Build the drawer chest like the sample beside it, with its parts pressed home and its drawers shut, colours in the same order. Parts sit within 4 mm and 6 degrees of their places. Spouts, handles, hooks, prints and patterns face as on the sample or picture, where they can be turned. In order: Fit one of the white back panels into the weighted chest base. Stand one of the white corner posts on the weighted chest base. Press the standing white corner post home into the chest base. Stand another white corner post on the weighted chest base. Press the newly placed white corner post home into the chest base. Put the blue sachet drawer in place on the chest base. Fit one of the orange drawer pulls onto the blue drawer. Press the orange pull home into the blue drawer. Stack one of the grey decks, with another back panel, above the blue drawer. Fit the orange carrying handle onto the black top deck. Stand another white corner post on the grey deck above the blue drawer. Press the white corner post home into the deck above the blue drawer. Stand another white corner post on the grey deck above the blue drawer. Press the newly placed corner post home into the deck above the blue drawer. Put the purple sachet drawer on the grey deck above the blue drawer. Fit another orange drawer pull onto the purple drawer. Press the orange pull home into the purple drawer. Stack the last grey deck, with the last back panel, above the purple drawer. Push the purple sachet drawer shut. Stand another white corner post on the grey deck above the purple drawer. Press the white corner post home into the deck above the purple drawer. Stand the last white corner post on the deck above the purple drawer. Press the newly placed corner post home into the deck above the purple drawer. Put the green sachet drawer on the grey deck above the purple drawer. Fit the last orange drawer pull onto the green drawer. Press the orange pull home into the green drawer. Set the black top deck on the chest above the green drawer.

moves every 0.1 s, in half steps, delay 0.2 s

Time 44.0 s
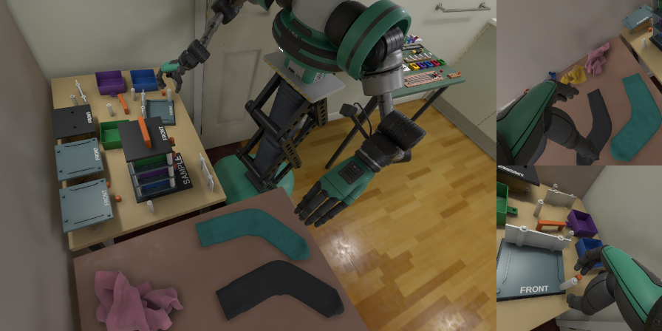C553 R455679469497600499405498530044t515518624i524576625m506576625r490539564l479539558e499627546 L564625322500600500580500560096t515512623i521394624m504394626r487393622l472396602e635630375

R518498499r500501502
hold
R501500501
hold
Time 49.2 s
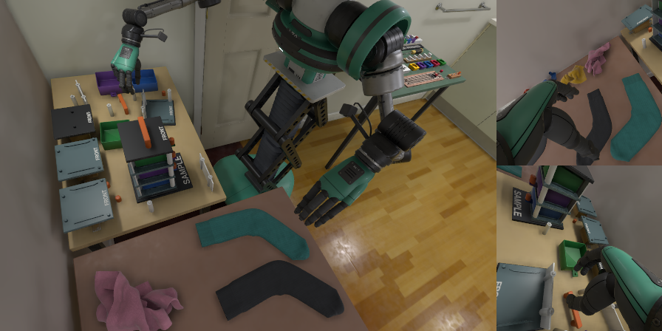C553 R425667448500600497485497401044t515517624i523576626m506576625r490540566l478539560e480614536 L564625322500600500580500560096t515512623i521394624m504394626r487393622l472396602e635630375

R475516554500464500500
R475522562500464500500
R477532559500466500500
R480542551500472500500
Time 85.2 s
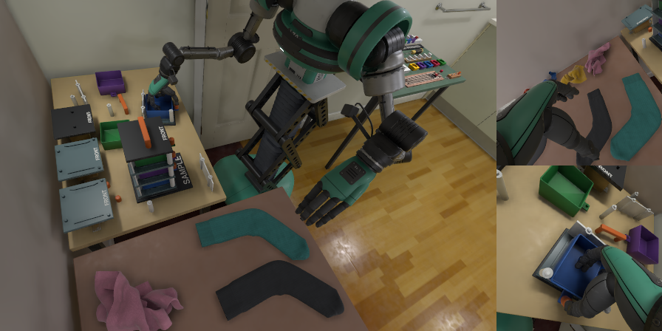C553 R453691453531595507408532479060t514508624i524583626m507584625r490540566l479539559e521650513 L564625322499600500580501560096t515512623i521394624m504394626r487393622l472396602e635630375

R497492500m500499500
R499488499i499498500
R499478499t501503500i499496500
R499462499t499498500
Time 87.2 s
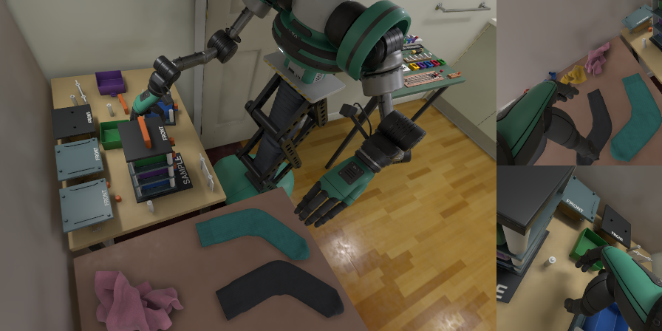C553 R448679414518598506406519471059t515510624i523584626m506584625r490540566l479539559e501641494 L564625322500600500580500560096t515512623i521394624m504394626r487393622l472396602e635630375

hold
R500502500 L500494500
Re504486501 L500486500e503484500
Re507476501 L500476500e503472503
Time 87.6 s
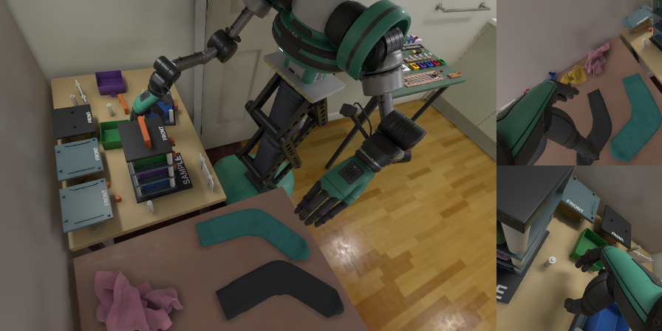C553 R448679414518598505406518471059t515510624i523584626m506584625r490540566l479539559e501641494 L564625322500600500580500560096t515512623i521394624m504394626r487393622l472396602e635630375

Re508466503 L501468501e504464504
Re508466503 L501468501e504464504
Re508464500 L500466500e503462503
Re508464500 L500466500e503462503
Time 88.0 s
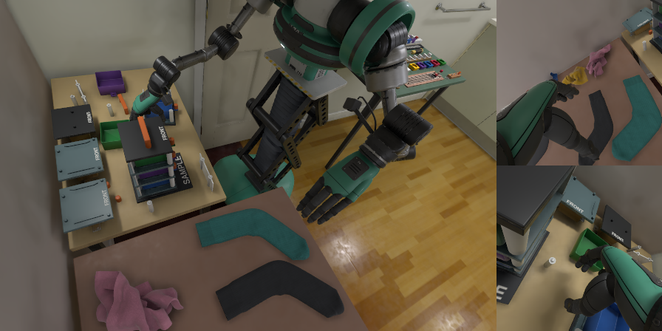C553 R448679414518598505406518471059t515510624i523584626m506584625r490540566l479539559e502635495 L564619322500600500580500560096t515512623i521394624m504394626r487393622l472396602e635623375

Re506466500 L500468500e503464503
R500500500e506472500 L500474500e503470503
Re503482500 L500482500e501480501
L500492500e503490500
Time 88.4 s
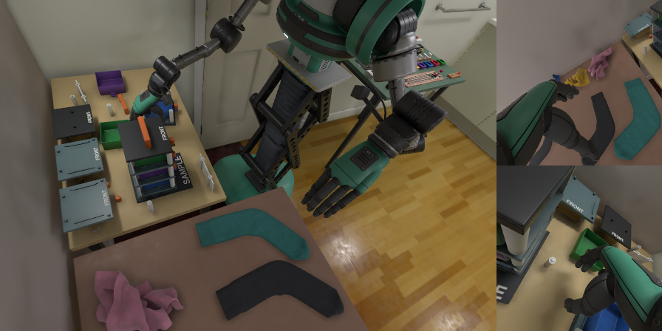C553 R448679414518598505406518471059t515510624i523584626m506584625r490540566l479539559e504628494 L564612322500600500580500560096t515512623i521394624m504394626r487393622l472396602e636615375

hold
hold
hold
hold
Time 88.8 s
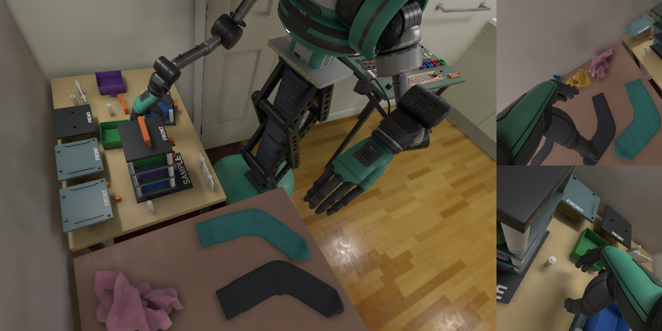C553 R448679414518598505406518471059t515510624i523584626m506584625r490540566l479539559e504627494 L564610322500600500580500560096t515512623i521394624m504394626r487393622l472396602e636614375

hold
R500498503
R499498504 B500500502
R499498507500502500500 B501500503
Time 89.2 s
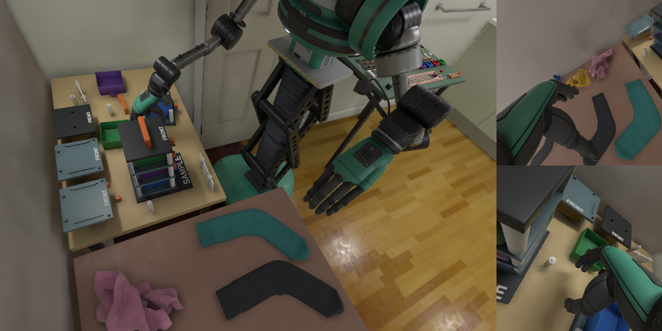C553 R448679414518598505406518471059t515510624i523584626m506584625r490540566l479539559e504627494 L564610322500600500580500560096t515512623i521394624m504394626r487393622l472396602e636614375

R499498510 B502500505
R499498513500502500500 B502499506
R499500516500504500500 B502499508
R499500518500504500500 B502499509
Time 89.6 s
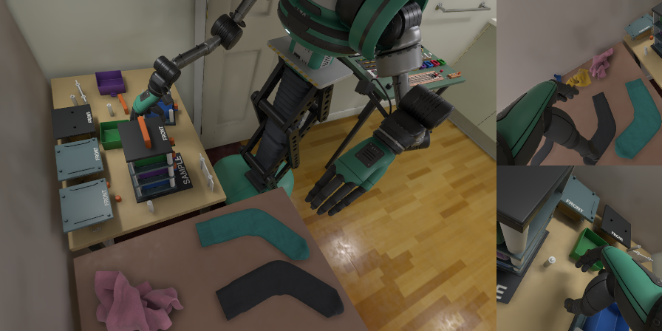C553 R448679414518598505406518471059t515510624i523584626m506584625r490540566l479539559e503627495 L565610322500600500580500561096t515512623i521394624m504394626r487393622l472396602e637614375

R500498523500504500500 B503499511
R499498524500504500500 B503499512
R496500527500506500500 B504499513
R496500530500506500500 B504499515
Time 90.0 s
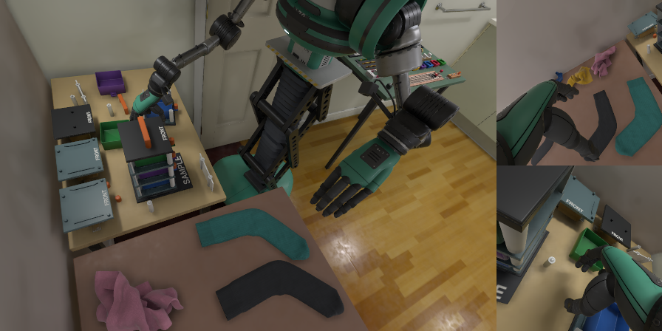C553 R448679414517598505406518471059t515510624i523584626m506584625r490540566l479539559e502628496 L568610322500600500578500563096t515512623i521394624m504394626r487393622l472396602e638614377

R497498531500506500500 B504499516
R499500535500506500500 B505499517
R499500538500508500500 B505498518
R499500538501508499500 B505498520
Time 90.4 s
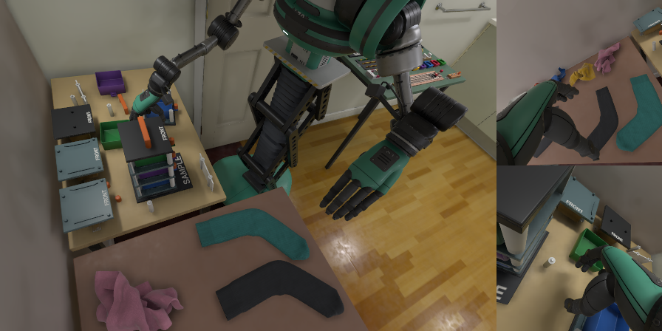C553 R448679414517598505406518471059t515510624i523584626m506584625r490540566l479539559e500630497 L573610320500600500575500566096t515512623i521394624m504394626r487393622l472396602e641614379

R497498540501508499500 B505498520
R496498541500508500500 B506498521
R497500542500508500500 B506498522
R497500545500510500500 B506499523
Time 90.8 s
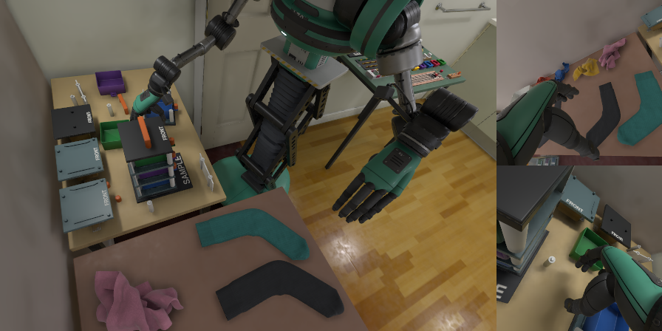C553 R448679415518598505406518471059t515510624i523584626m506584625r490540566l479539559e497631499 L579610320500600500571500571096t515512623i521394624m504394626r487393622l472396602e643614383

R497500545500510500500 B507498523
R496498547500510500500 B507498524
R497500548500510500500 B507498524
R496500550500510500500 B506498525
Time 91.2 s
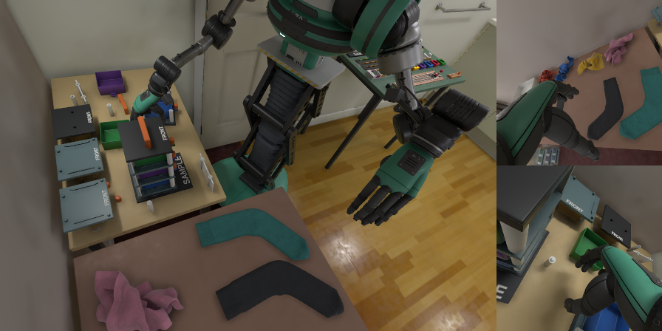C553 R448679414518598504406518471059t515510624i523584626m506584625r490540566l479539559e493631500 L586610319500600500566500575096t515512623i521394624m504394626r487393622l472396602e646614387

R497498548500508500500 B507498525
R497498548500508500500 B507498525
R496500550503510500500 B507498525
R497500548501510499500 B506498525
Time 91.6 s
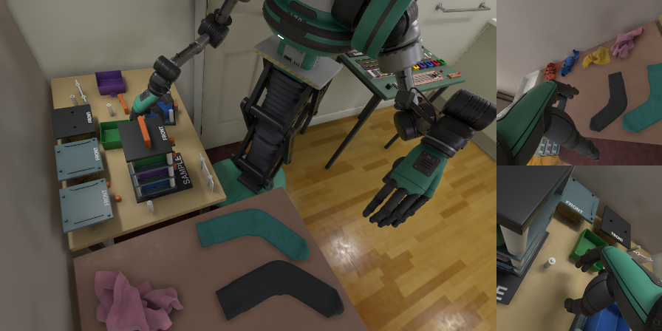C553 R448679414518598504406518470059t515510624i523584626m506584625r490540566l479539559e490631501 L594610320500600500560500580096t515512623i521394624m504394626r487393622l472396602e649614391

R497500548500510500500 B507498525
R497500548500510500500e504490541 B507498524
R496498547500510500500 B507498524
R496498547500508500500 B506498523
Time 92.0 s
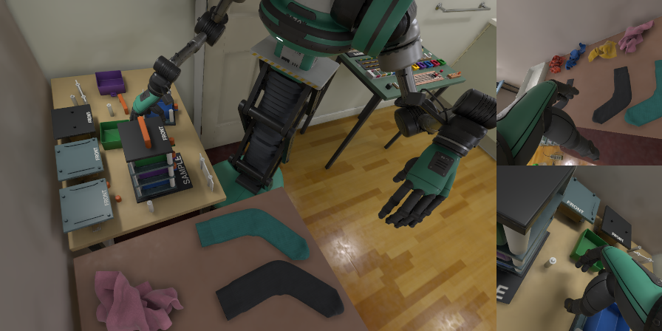C553 R448679414518598504406518471059t515510624i523584626m506584625r490540566l479539559e486630502 L602610320500600500554500584096t515512623i521394624m504394626r487393622l472396602e652614396

R497500545500508500500 B506498523
R499500544500510500500 B506498523
R497500542501510499500 B506498522
R496500541503508500500 B506499521
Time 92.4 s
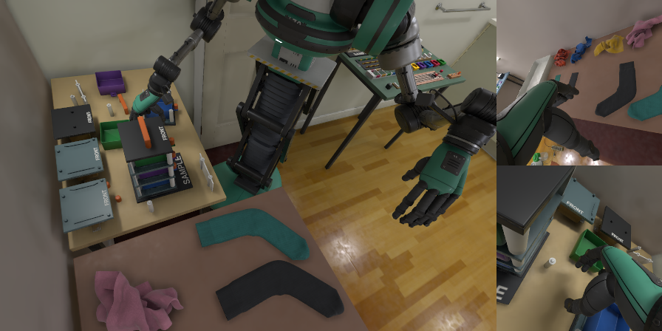C553 R448679414518598504406518471059t515510624i523584626m506584625r490540566l479539559e483628503 L610610322500600500548500588096t515512623i521394624m504394626r487393622l472396602e654614400

R497500540501508501500 B505499520
R499500535500506500500 B505498519
R497498534500506500500 B505498517
R497498534500506500500 B505499516
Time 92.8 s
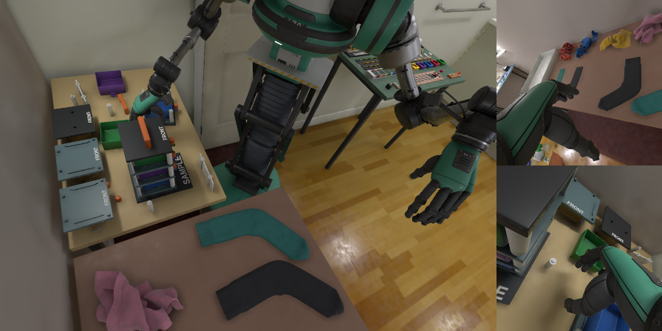C553 R448679414517598505406518471059t515510624i523584626m506584625r490540566l479539559e480626504 L616610323500600500542500591096t515512623i521394624m504394626r487393622l472396602e655614404

R497500531500506500500 B504499516
R499500527500506500500 B504499515
R499500524500506500500 B504499513
R499500521e500490517 B503499511
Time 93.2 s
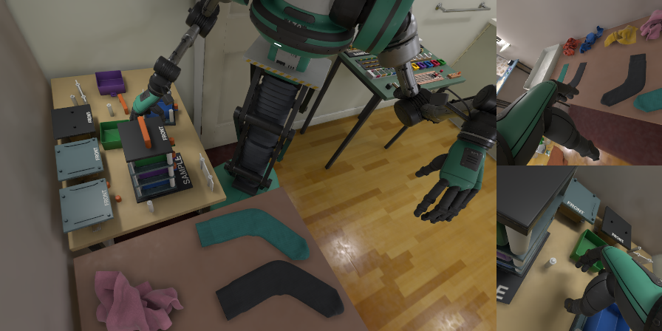C553 R448679414518598505406518471059t515510624i523584626m506584625r490540566l479539559e479624504 L621610324500600500538500593096t515512623i521394624m504394626r487393622l472396602e656614407

R499500518500504500500 B502499510
R499500518500504500500 B502499509
R499500516 B502499507
R500500511500502500500 B502499506
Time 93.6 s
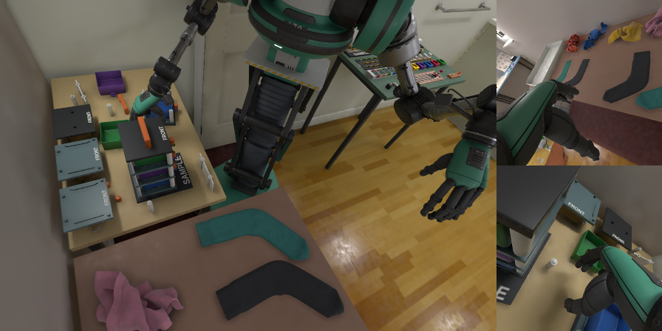C553 R448679414518598505406518471059t515510624i523584626m506584625r490540566l479539559e477622504 L625610326500600500535500594096t515512623i521394624m504394626r487393622l472396602e657614410

R500500506 B501500504
R500498503 B501500503
R500498503
hold
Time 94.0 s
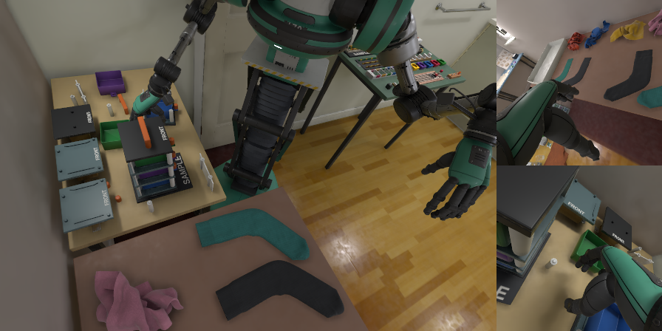C553 R448679414518598504406518471059t515510624i523584626m506584625r490540566l479539559e477622504 L626610326500600500533500594096t515512623i521394624m504394626r487393622l472396602e657614410

hold
hold
Re492496500
Re477488503
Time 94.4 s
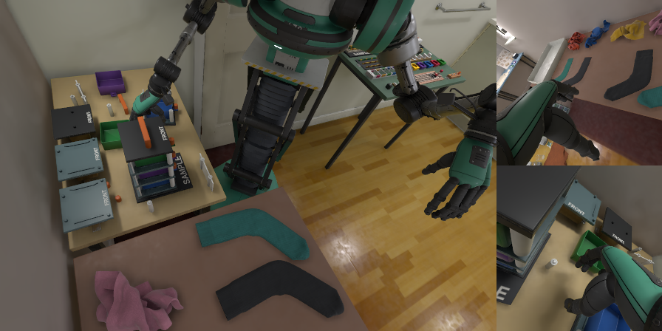C553 R448679414517598505406518470059t515510624i523584626m506584625r490540566l479539559e477621504 L626610326500600500533500594096t515512623i521394624m504394626r487393622l472396602e657614410

hold
Re487492501
hold
hold
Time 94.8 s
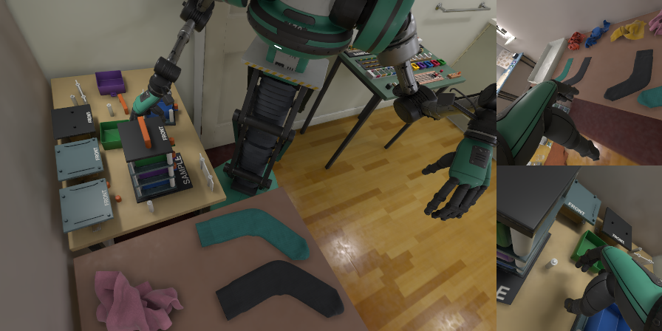C553 R448679414517598505406518470059t515510624i523584626m506584625r490540566l479539559e473620504 L626610326500600500533500594096t515512623i521394624m504394626r487393622l472396602e657614410

hold
R520498500501498501500t500504500i500497500m500495500
R545498500504498501500t500510500i500491500m500490500
R569496498506496503500t500506500i500493500m500493500
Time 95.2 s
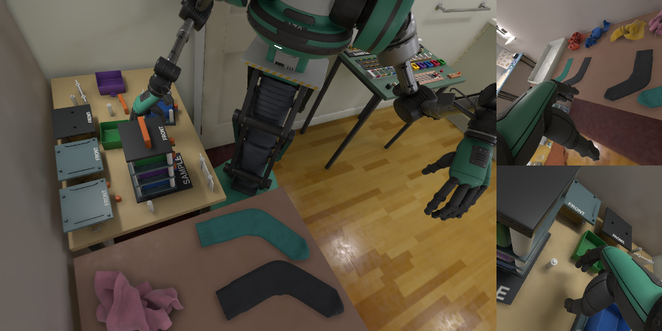C553 R448679414517598505406518470059t515510624i523584626m506584625r490540566l479539559e473619505 L626610326500600500533500594096t515512623i521394624m504394626r487393622l472396602e657614410

R586494496506494503500t500511499i500495499m500495499r500500499l500500499
R599494491506494503500t499500500i500498500m500498500r500500501l500499500
R605492483506494503500t500501500i500499500m500499500e524528470
R605488472504494504500t501515497i499491499m500491498r500500499l500500499e527534459
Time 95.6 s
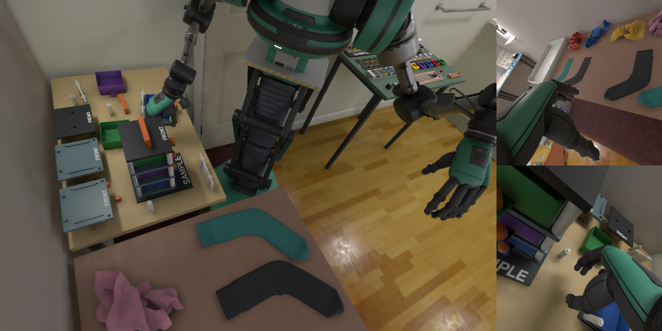C553 R464678414515598509407517468039t515521624i523575625m506575625r490540565l479539559e479623503 L626610326500600500533500594096t515512623i521394624m504394626r487393622l472396602e657614410

R600488459500496506500t500501500i500498500m500498500r500500499l501500500e534536449
R588490440494496508500t501509498i500495499m500495499
R575492425492494511500t500493501i501502500m500503501r500500501l500500501
R559494412489494511500t500495501
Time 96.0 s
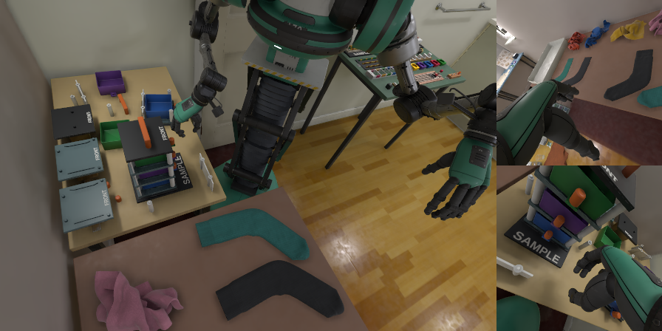C553 R486675406510599511408513464029t515526624i523571625m506570625r490540565l479539559e485630492 L626610326500600500533500594096t515512623i521394624m504394626r487393622l472396602e657614410

R547498408486494511500
R535510417486494511500
R524526434489494511500
R513538462
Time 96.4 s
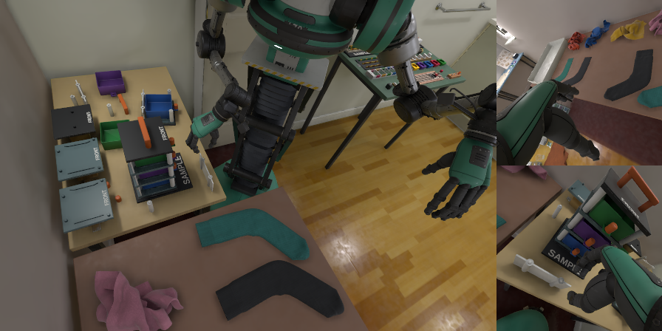C553 R497675387500600502409501460035t515522624i524572625m506572625r490540566l478539560e492636476 L626610326500600500533500594096t515512623i521394624m504394626r487393622l472396602e657614411

R504540487496498501500
R499526501e492500503
hold
hold
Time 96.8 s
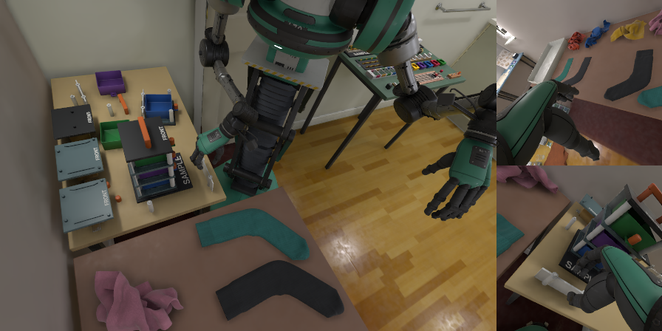C553 R500682380496600498410496457035t515521624i524572625m506572625r490540566l478539560e493636472 L626610326500600500533500594096t515512623i521394624m504394626r487393622l472396602e657614410

R500500500
R500502500t500504500i500499500m500498500
R500510500t500506500i500496500m500495500
R500518500501502499500
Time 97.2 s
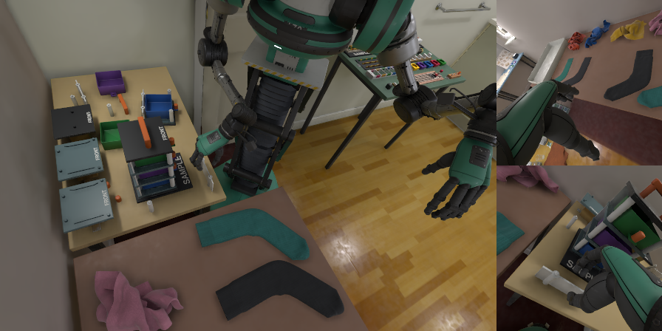C553 R500683380496600498410496457035t515521624i524572625m506572625r490540566l478539560e493636473 L626610326500600500533500594096t515512623i521394624m504394626r487393622l472396602e657614410

R500526500t500505500i500497500m500495500
R500530500t500504500i500497500m500495500
R500528500t500504500i500497500m500495500
R499522501t500504500i500496500m500495500
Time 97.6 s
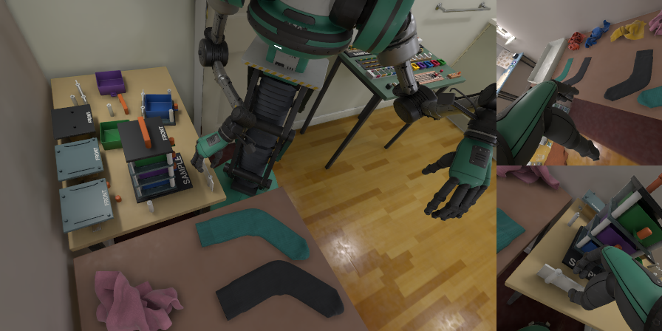C553 R500687380497600499409496458024t515528624i524568625m506566625r490540566l478539560e494637472 L626610326500600500533500594096t515512623i521394624m504394626r487393622l472396602e657614410

R499512501t500504500i500496500m500495500
R500506500t500504500i500496500m500495500
R500502500t500504500i500496500m500495500
Rt499504500i500496500m500495500
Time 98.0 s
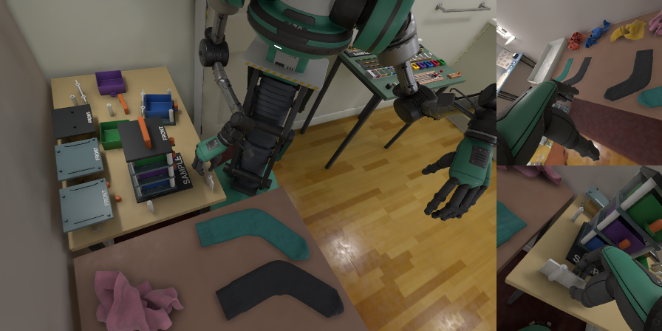C553 R500691380497600498409496458013t515533624i524563625m506559625r490540566l478539560e494637472 L626610326500600500533500594096t515512623i521394624m504394626r487393622l472396602e657614410

Rt499505500i500496500m500495500
Rt500505500i500496500m500495500
Rt500502500i500496501m500499500
Rt500500499i500496500
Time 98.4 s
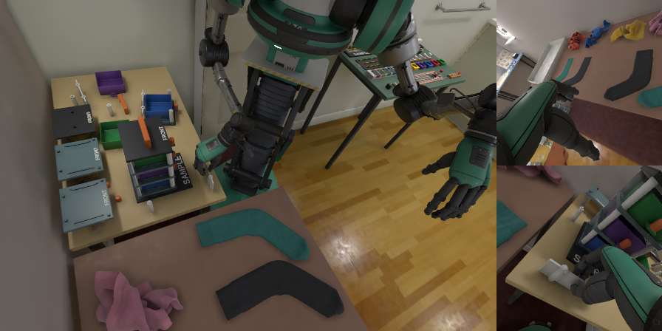C553 R500691380497600498409496458003t515538625i524558625m506554626r490540566l478539560e494637472 L626610326500600500533500594096t515512623i521394624m504394626r487393622l472396602e657614410

Ri500494500
Rt500507498i499498499m500496498
Rt501516496i498496498m499493497r500500497l501501498
Rt502523492i498494496m499490495
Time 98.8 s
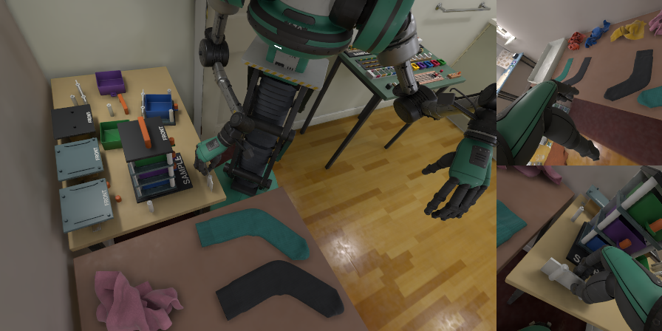C553 R500691380497600498409496458002t515537624i524553626m507554626r490540566l478539560e494637472 L626610326500600500533500594096t515512623i521394624m504394626r487393622l472396602e657614410

R500496500i498491496m499489495r500500497l501500497
R500480500i498490496m499489494r500500497l501500498
R500460497r500500497l500500498
R499442482m498488494r500500497l500500498e489500480
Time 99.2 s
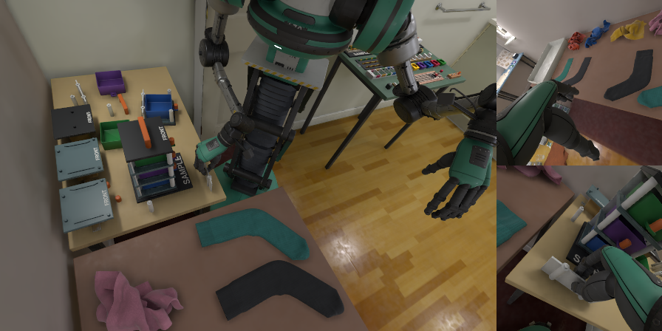C553 R500691380497600499409496458000t515540624i523555625m507553626r490540563l479540557e494637472 L626610326500600500533500594096t515512623i521394624m504394626r487393622l472396602e657614410

R494434460499500501500r500500497l500500498e474498452
R489444432e482496428
R486462410500500503500m500489494r500501497l500501498e500496415
R483476398e511492409
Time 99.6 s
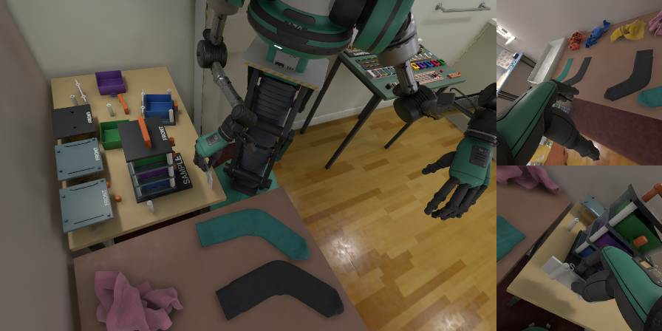C553 R499679374496600498409495458000t515540624i523554625m505553626r490540559l479540554e491636464 L626610326500600500533500594096t515512623i521394624m504394626r487393622l472396602e657614410

R477482398499500501500e508486412
R466482401497498503500r500501499l500501498e497478418
R453482408497498503500e476468419
R438480418497500503500e463464429
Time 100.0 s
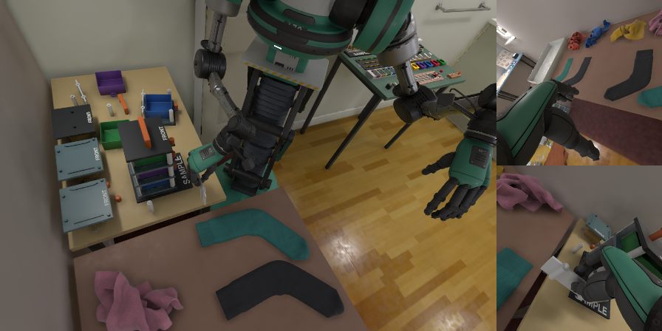C553 R494674353495600498410494458000t515540624i523554625m507553626r490541557l478541552e492633444 L626610326500600500533500594096t515512623i521394624m504394626r487393622l472396602e657614410

R425480428497500503500r499501499e453460439
R416480439497500503500e455464455
R408478451497500503500e462468468
R402478462497500503500e465474479
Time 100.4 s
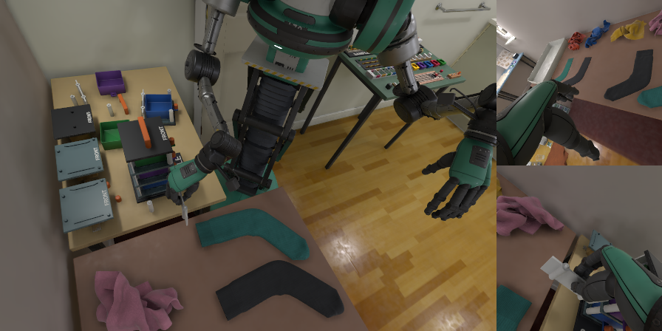C553 R481670336492600497410491457000t515540624i523554625m507553626r490542556l478542551e483625431 L626610326500600500533500594096t515512623i521394624m504394626r487393622l472396602e657614411

R400478470497498503500e463476486
R398480478497498503500e470480490
R397482482497500503500
R397486487
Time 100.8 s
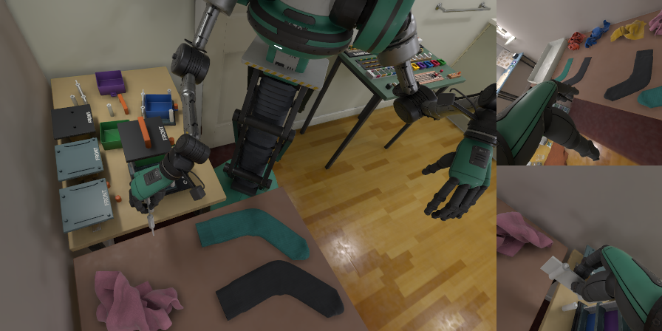C553 R460666328490599495410489457000t515540624i523554625m507553626r490542556l478542551e476620426 L626610326500600500533500594096t515512623i521394624m504394626r487393622l472396602e657614410

R394486493497500503500
R395488500
R394494507
R397498516499500501500
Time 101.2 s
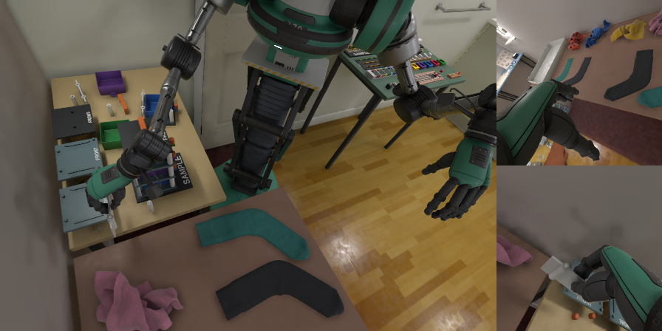C553 R437663325489599494411487457000t515540624i523554625m507553626r490542556l478542551e469614425 L626610326500600500533500594096t515512623i521394624m504394626r487393622l472396602e657614411

R401504523i499492497m498488494r500501500
R414514524497500503500
R431524521
R459534513
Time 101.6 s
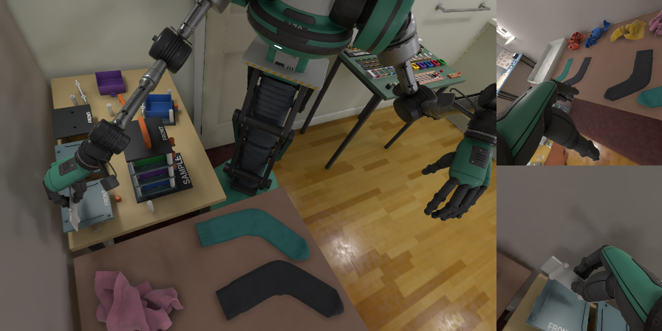C553 R415663329488599494411487457000t515540624i524554625m507553626r490543556l478542551e463611426 L626610326500600500533500594096t515512623i521394624m504394626r487393622l472396602e657614411

R484536504
R500524500
hold
hold
